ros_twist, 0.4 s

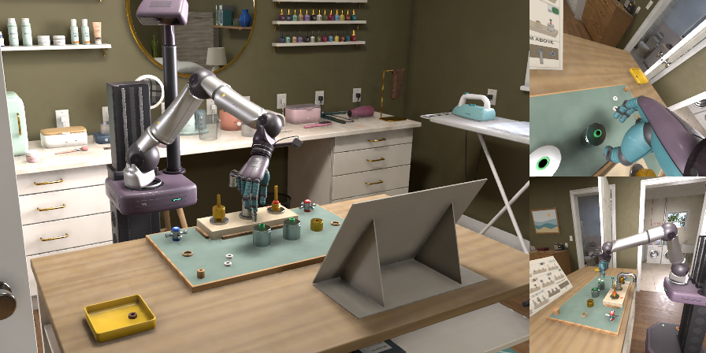R 623 172 138, 1 0 -100, 61 -79 1, 53, tips 15 13 125, 24 80 125, 6 80 125, -10 40 66, -22 39 60. Base. Camera 2002 -533 674, -85 45 -28, 47 89 1

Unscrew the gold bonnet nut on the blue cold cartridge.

twist: {linear: {x: -0.161, y: -0.081, z: 0.029}, angular: {x: 0.02, y: 0.01, z: -1.76}}
gripper: {position: 0.046}
thumb: {thumb_x: 0.002, thumb_y: 0.011, thumb_z: -0.001}
index: {index_x: 0.000, index_y: -0.007, index_z: -0.001}
middle: {middle_x: 0.000, middle_y: -0.007, middle_z: -0.001}
ring: {ring_x: 0.000, ring_y: 0.000, ring_z: 0.000}
little: {little_x: 0.000, little_y: 0.000, little_z: 0.000}
cmd_vel: {linear: {x: 0.000, y: 0.000}, angular: {z: 0.000}}
